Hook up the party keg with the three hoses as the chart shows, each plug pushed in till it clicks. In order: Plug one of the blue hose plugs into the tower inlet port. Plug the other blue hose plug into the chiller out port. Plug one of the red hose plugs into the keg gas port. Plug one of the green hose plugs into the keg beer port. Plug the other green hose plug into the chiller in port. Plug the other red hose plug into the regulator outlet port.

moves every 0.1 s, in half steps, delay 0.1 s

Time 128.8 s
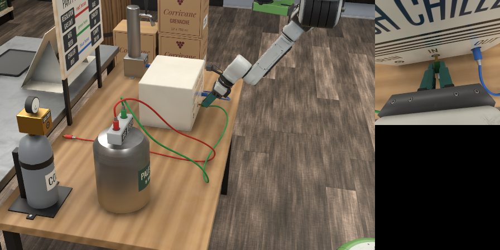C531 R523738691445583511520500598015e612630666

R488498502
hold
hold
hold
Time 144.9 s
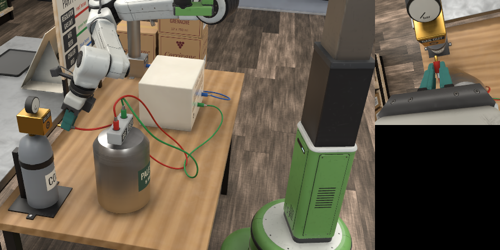C531 R414678540460591508520500598015e436614620

R494502501
hold
R500498500
hold
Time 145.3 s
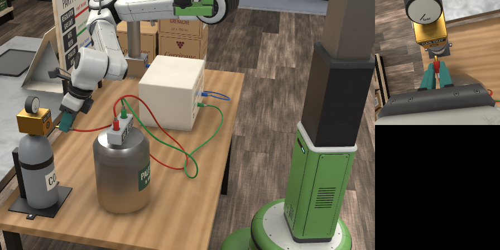C531 R413678540460591508520500598015e436614620

hold
hold
hold
R490498502500500498500
R479496506499498496500
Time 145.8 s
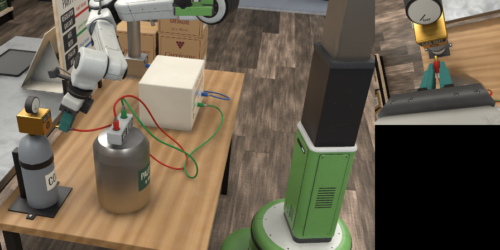C531 R412678540460591508520500598015e436614621

R471496508
R471496508500500498500
R477498505
R482498504
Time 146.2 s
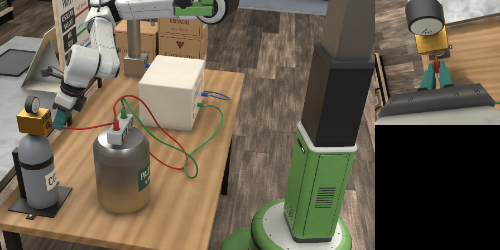C531 R407678542462592508519500598015e436613622

R490498502
hold
hold
R486498503
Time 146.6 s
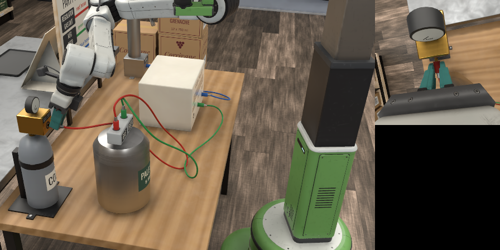C531 R405678542463593508519499598015e436613622

R478498504
R475498505498500502500
R471498506
R471498506
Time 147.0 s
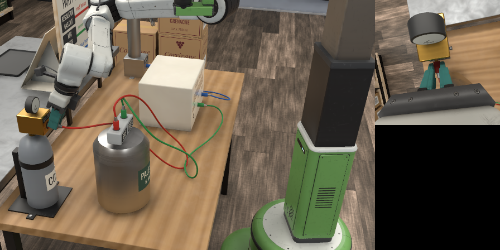C531 R404678542464593507519500598015e436612622

R480498504
R486498503
R494498501
R500498500
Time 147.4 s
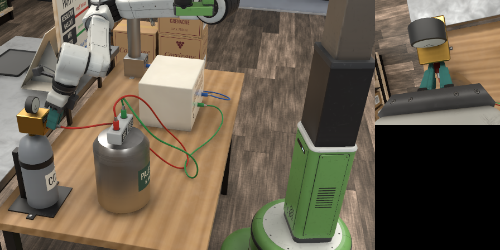C531 R403678543465593507519500598015e436612623

R504498499
hold
R504498501
hold
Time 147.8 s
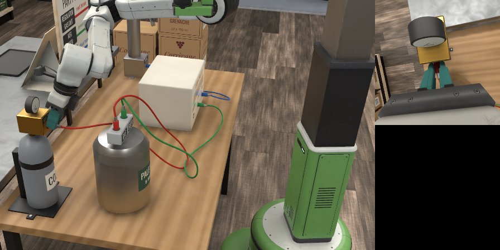C531 R403678543462592507519500598015e436613623

hold
R504498499502500500517
hold
hold
hold
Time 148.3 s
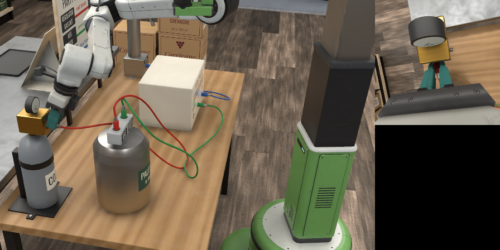C531 R403678543462592507519500598015e436613622

hold
hold
hold
hold
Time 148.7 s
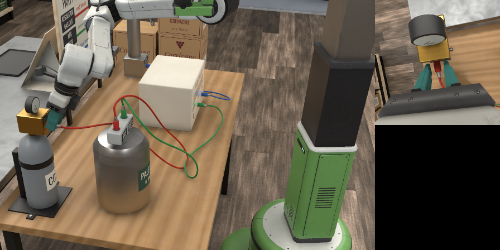C531 R404678542462592508519500598032e436613622

R504492501
R508480500
R516458497
R525434495e494460501
R533414493e494450501
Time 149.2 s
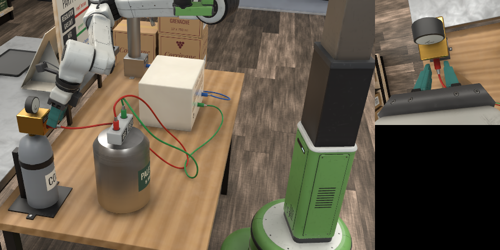C531 R405673542462592508519500598032e436610623

R529400494e493442497
R522402496500500498500e496442499
R512412498e498448500
R504428499
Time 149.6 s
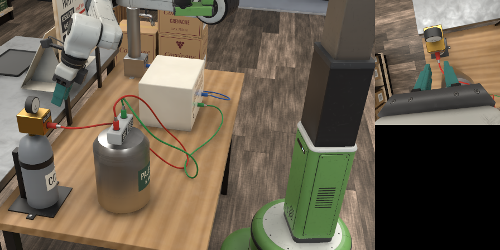C531 R411654541462592507518500598032e435599623

R500454500
R500474500
hold
hold
